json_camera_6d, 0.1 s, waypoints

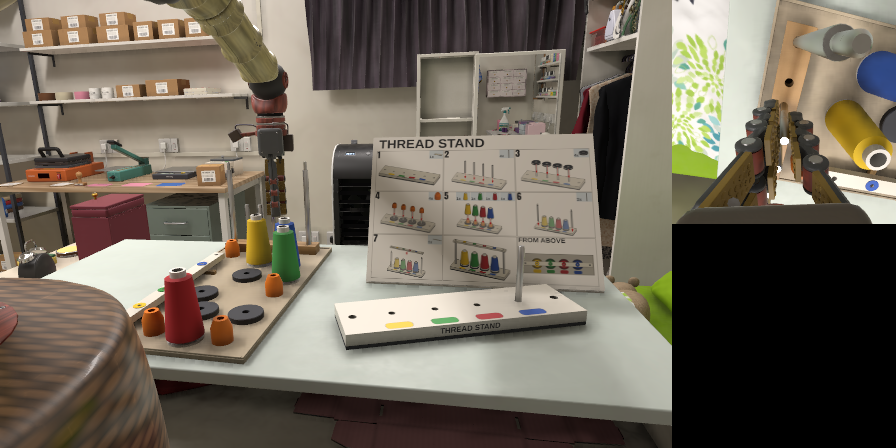R -136 -37 1083, 3 97 24, 3 24 -97, 8. Base. Camera 1142, -3 -97 -25
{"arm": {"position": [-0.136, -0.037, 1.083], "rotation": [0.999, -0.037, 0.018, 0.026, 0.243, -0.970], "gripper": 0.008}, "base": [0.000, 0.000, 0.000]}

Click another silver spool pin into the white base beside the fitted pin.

{"arm": {"position": [-0.138, -0.067, 1.075], "rotation": [0.999, -0.034, 0.019, 0.027, 0.242, -0.970], "gripper": 0.000}, "base": [0.001, -0.001, 0.000]}
